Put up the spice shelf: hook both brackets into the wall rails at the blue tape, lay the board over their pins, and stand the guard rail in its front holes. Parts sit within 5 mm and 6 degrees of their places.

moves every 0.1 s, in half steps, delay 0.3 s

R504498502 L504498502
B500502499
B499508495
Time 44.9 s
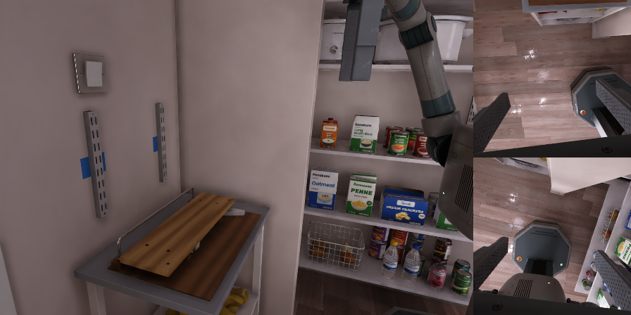C515 R593486467500600500524500597128e658450512 L546495367500600500524500597128e615465335

B498516489
B497525483
B496532478
B495540473
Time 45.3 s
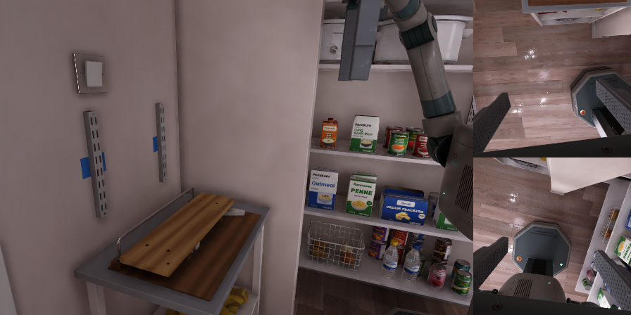C515 R593486467500600500526500597128e659450509 L545495367500600500525500597128e614465333

B494547468
L502498499 B494553463
B494558460
B494563457
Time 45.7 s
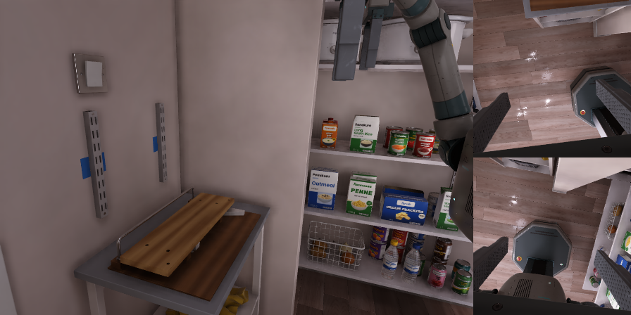C515 R594486459500600500532500595128e662450501 L539495363500600500531500595128e607465327

B493567454
B493570452
B493572451
B493573450
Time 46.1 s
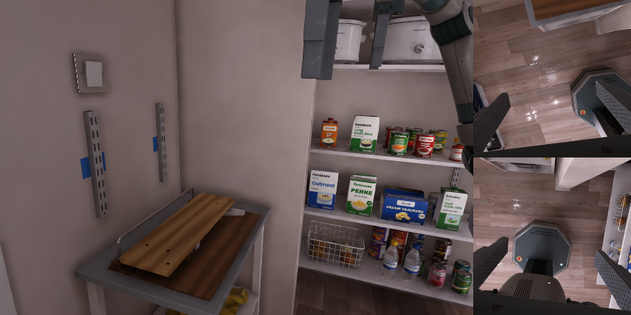C515 R594486447500600500543500590128e666450481 L528495357500600500542500591128e592465314

B493573449
B493573450
B493571452
B493568454
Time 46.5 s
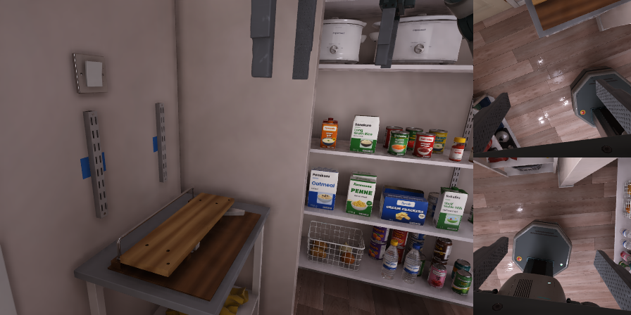C515 R592486432500600500555500583128e668450455 L513495353500600500555500584128e571465301

B494564456
B494559459
B494554463
R504500502 B494548467
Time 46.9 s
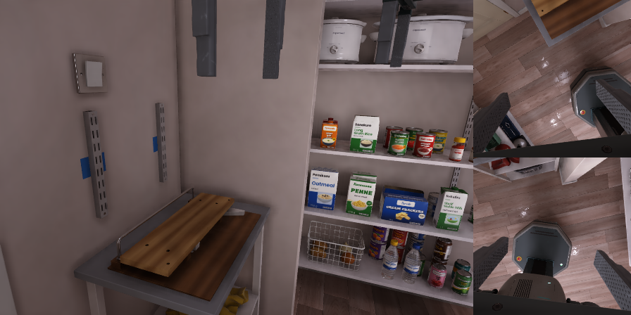C515 R587486416500600500567500574128e665450424 L497495350500600500567500574128e544465289

B495541471
B496534477
B497526482
B498518487
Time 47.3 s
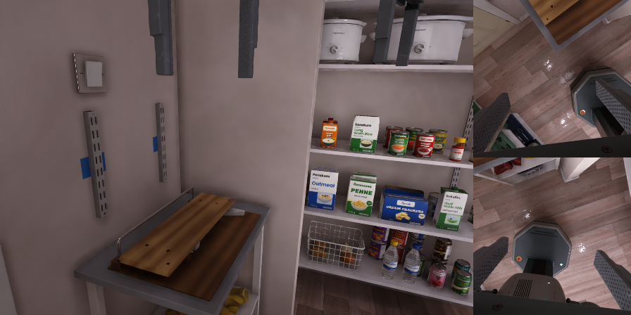C515 R583486407500600500574500568128e663450411 L488495350500600500574500568128e531465286

B499510493
hold
hold
hold
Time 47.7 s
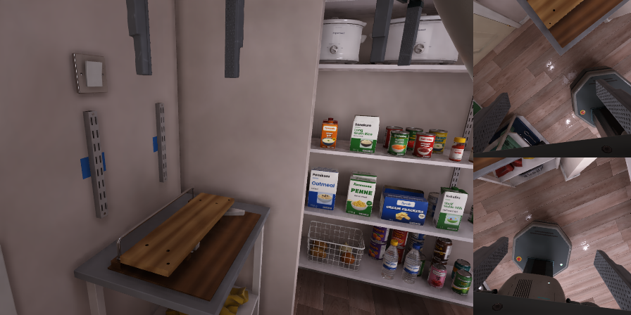C515 R580486403500600500577500564128e660450401 L483495350500600500577500564128e521465284

hold
hold
hold
hold
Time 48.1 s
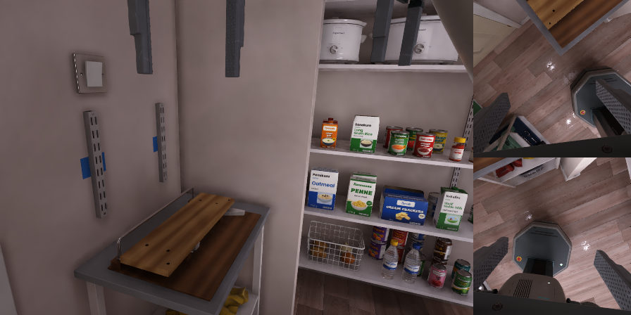C515 R581486403500600500577500564128e660450400 L483495350500600500577500564128e521465283

hold
L513514498506500501460
L526536495511500502460
L538570482517500501460
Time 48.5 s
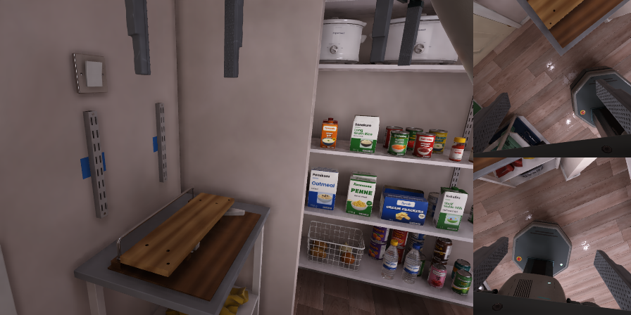C515 R580486403500600500577500564128e660450400 L483495350500600500577500564128e520465283

L547592469519498497460
L551606464530492483460
L552608466540484466480
L553608472549476454500
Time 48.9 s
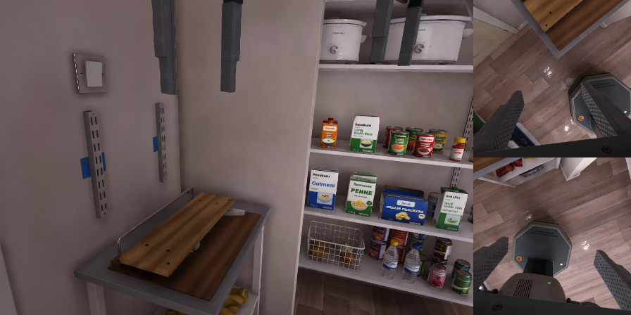C515 R581486403500600500577500564128e660450400 L487503349499600506577497564071e519467275

L551604476551472447500
L550600481552470444500
L547594488549470444500
L542584494545474449500
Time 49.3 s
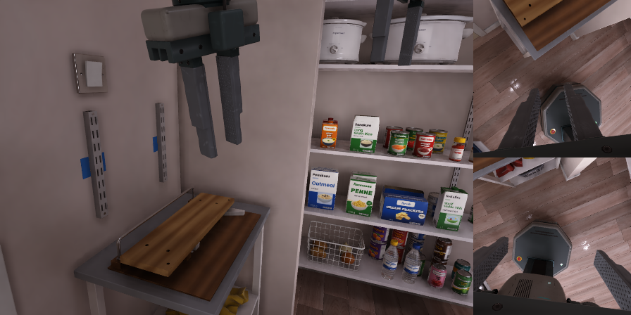C515 R580486403500600500577500564128e659450400 L495522343514595529567469567036e512483251

L533572500537476454500
L531564504533480459500
L529562507531478460500
L528562510533478459500e507732493
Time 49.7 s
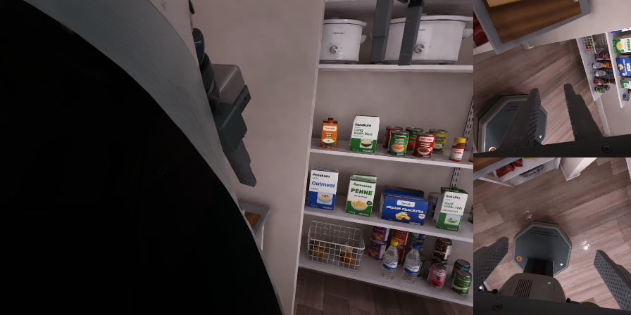C515 R580486403500600500577500564128e660450401 L502538341533574558540433562036e503517229

L526566514534476456500e532724494
L526576521535472451500e561718491
L528586535536468445500e583718496
L525592553536466443500e598702503
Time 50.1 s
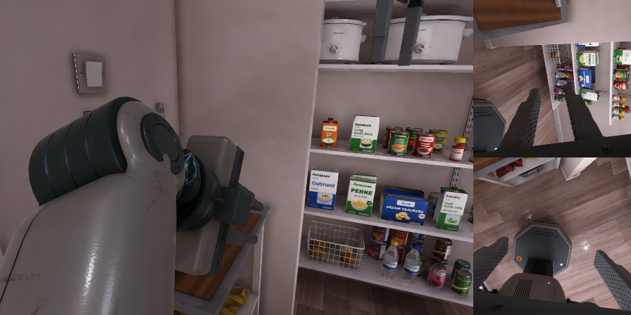C515 R580486403500600500577500564128e660450401 L506549343540552576515415551036e501557225

L524594573532468443500
L521590594524472449500
L520582614513478458500
L515572629499484469500
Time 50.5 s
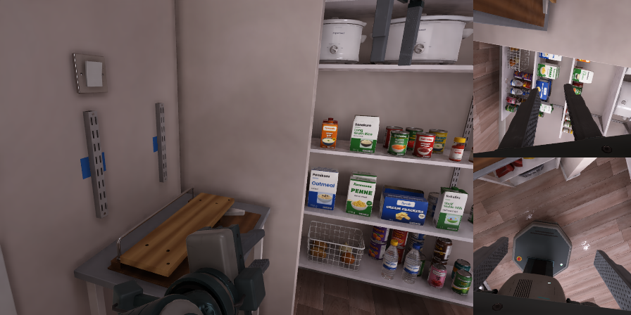C515 R581486403500600500577500564128e660450401 L510564349536522591478407531036e513593224

L513558633488490482500e429474563
L508542622481496493500e407446570
L503528606478500500500e406434576
L500520595474500505500e415444585
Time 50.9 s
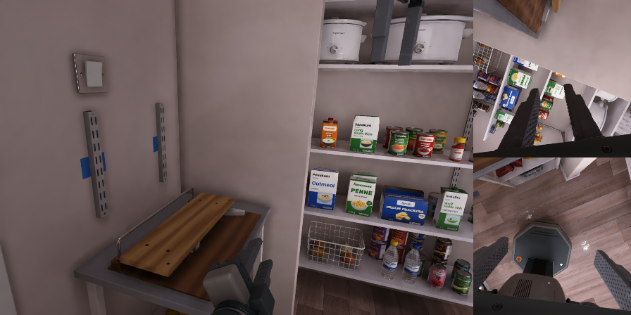C515 R581486403500600500577500564128e660450401 L513578369528507596453414520036e520609230

L499516589472502509500e427462600
L498514588472502511500
L497510586470504513500
L497508590467506515500
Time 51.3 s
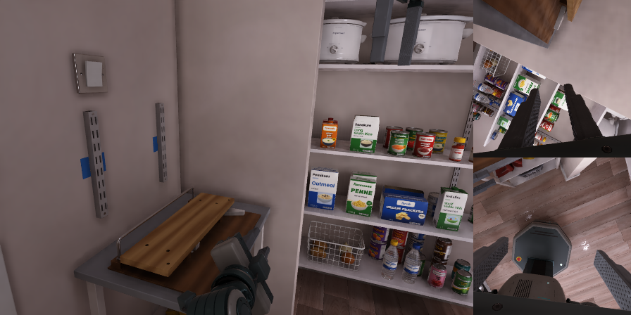C515 R580486403500600500577500564128e660450400 L514583388528518594451418530036e505600243

L495506594463506520500
L495504601460508524500
L494502607455508527500
L493500610452510532500
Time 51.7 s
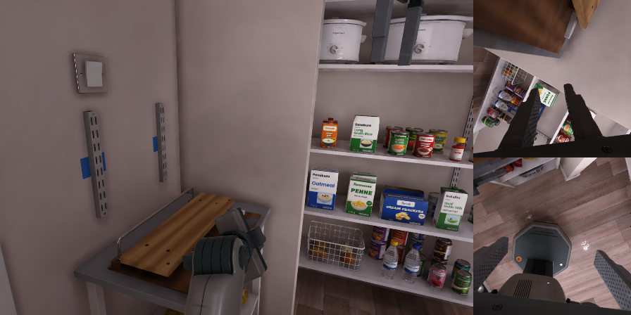C515 R580486403500600500577500564128e660450400 L514585403530536589458422546036e495598263

L490498616448510537500
L488496620444512542500
L488494620440512547500
L486492614439514552500
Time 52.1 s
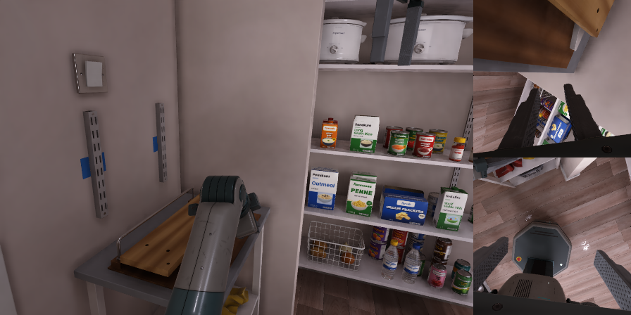C515 R580486403500600500577500564128e660450400 L512587422527561574473431567036e488590294

L485494605440514554500
L483496595442514555500
L482502579444514553500
L482510560449512553500
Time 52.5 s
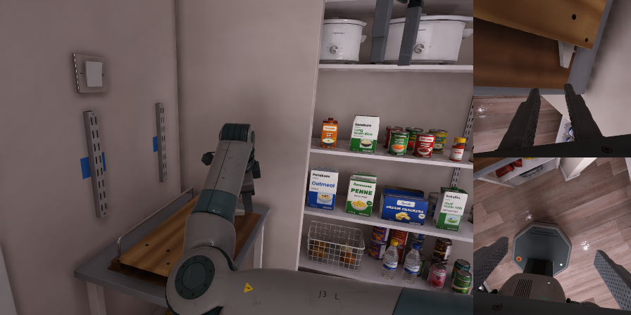C515 R581486403500600500577500564128e660450400 L510586442512588546495454589036e491569332

L485514539458510545500
L489516519470508534500
L492512505481506522500
L494510499492504513500
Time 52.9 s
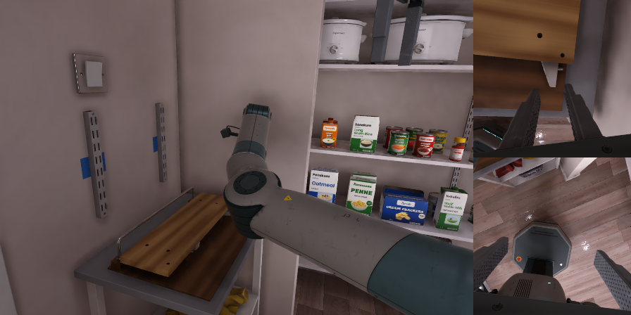C515 R581486403500600500577500564128e660450400 L507587455487598515512487598036e509548362

hold
hold
hold
hold
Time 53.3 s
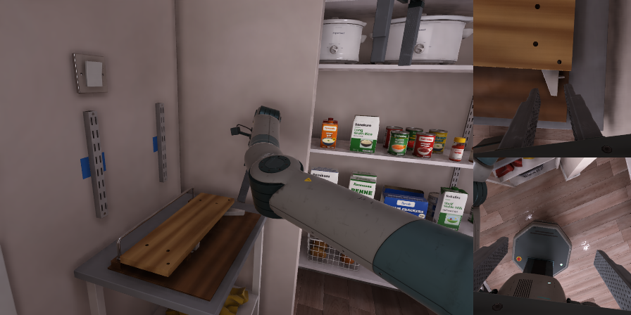C515 R581486403500600500577500564128e660450400 L505589457475597504516500599036e520544372

hold
hold
hold
L502498496
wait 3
L502514499
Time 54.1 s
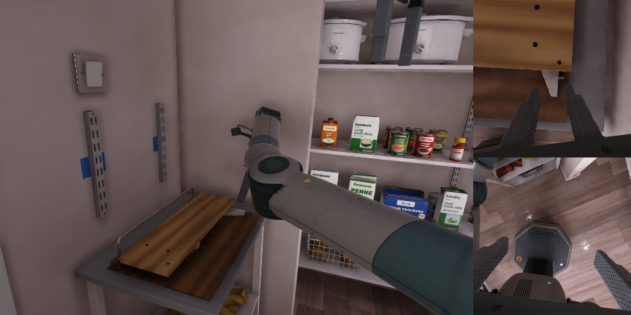C515 R581486403500600500577500564128e660450400 L505590457474597504516500599036e520544371

L502530499
L502548499
L502554499
L501552497
L501544497e498522501
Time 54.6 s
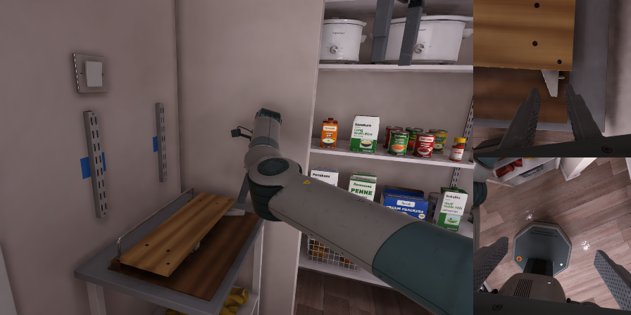C515 R581486403500600500577500564128e660450400 L505592457474597504516500599036e519545371

L501530497
L502516499500500500500
L502506499
hold
